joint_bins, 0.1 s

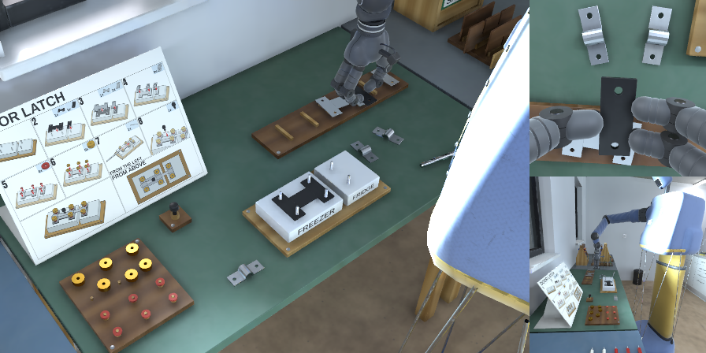R joints 85 71 -118 121 -61 -19 66, 511 -453 102, 1 0 -100, 34 94 0, 22, tips 0 -24 159, 15 21 160, -15 21 160. Torso joints 878. Base. Camera 48 766 1111, 36 -61 -71, -86 -52 1

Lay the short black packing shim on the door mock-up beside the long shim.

126 121 128 133 127 124 140 12 128 128 128 128 128 128 128 128 128 128 128 128 128
